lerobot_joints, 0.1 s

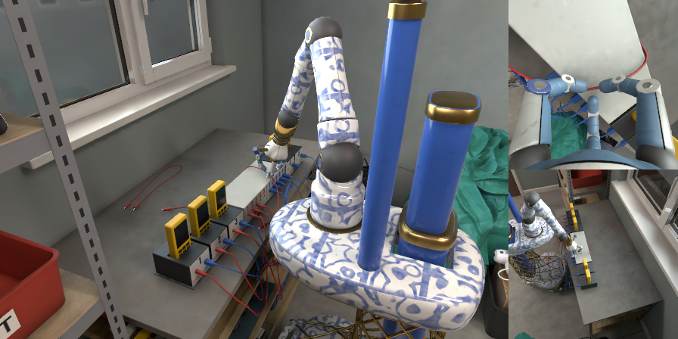R joints 58 29 13 127 37 13 -19, 392 -262 852, 34 -1 -94, 41 -90 16, 20, tips 0 -18 133, 16 9 132, -16 9 132. Torso joints 528. Base. Camera -129 816 1501, 42 -78 -47, -89 -46 -4
{"j1.pos": 57.9, "j2.pos": 28.7, "j3.pos": 13.1, "j4.pos": 127.4, "j5.pos": 36.8, "j6.pos": 13.0, "j7.pos": -18.5, "grip.pos": 14, "thumb_x.pos": 0.0, "thumb_y.pos": -18.2, "thumb_z.pos": 133.1, "index_x.pos": 16.1, "index_y.pos": 8.9, "index_z.pos": 132.4, "middle_x.pos": -15.5, "middle_y.pos": 8.9, "middle_z.pos": 132.3, "t1.pos": 528.0, "forward.pos": 0.0, "left.pos": 0.0, "turn_left.pos": 0.0}

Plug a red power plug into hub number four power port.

{"j1.pos": 59.6, "j2.pos": 29.8, "j3.pos": 14.8, "j4.pos": 127.7, "j5.pos": 37.7, "j6.pos": 11.3, "j7.pos": -19.8, "grip.pos": 15, "thumb_x.pos": 0.0, "thumb_y.pos": -18.2, "thumb_z.pos": 133.1, "index_x.pos": 16.5, "index_y.pos": 9.2, "index_z.pos": 132.4, "middle_x.pos": -16.5, "middle_y.pos": 9.4, "middle_z.pos": 132.8, "t1.pos": 528.0, "forward.pos": 0.0, "left.pos": 0.2, "turn_left.pos": 0.0}
